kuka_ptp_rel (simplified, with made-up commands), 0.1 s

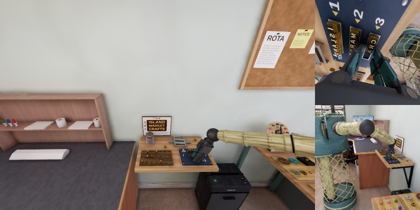R joints 131 79 28 113 -72 -53 -55, 600 -452 44, 9 37 -93, -97 25 1, 27. Torso joints 717. Base. Camera 139 -26 729, 88 -24 -41, -26 -96 0

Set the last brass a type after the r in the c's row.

GRIP(30.1)
